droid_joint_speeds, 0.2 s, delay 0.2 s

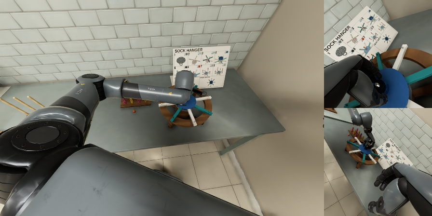R joints 57 129 -56 116 149 -60 -55, 421 -418 1152, 1 0 -100, 62 79 0, 38, tips 17 20 124, 26 74 124, 6 74 124, -13 40 67. L joints 56 47 -70 114 32 -76 79, 571 36 959, -1 -1 -100, -100 5 1, 37, tips 17 -20 124, 26 -73 125, 6 -73 124, -13 -41 66. Torso joints 700. Base. Camera 118 26 1445, 55 20 -81, 35 -94 0

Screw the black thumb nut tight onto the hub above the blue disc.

[0.00, 0.01, 0.00, 0.01, 0.00, 0.00, 0.00, 0.60, 0.000, 0.000, 0.000, 0.000, 0.000, 0.000, 0.000, 0.000, 0.000, 0.000, 0.000, 0.000, 0.00, -0.23, 0.05, -0.18, -0.01, -0.42, 0.44, 0.62, 0.000, 0.000, 0.000, 0.000, 0.000, 0.000, 0.000, 0.000, 0.000, 0.000, 0.000, 0.000, 0.001, 0.000, 0.000, 0.00]
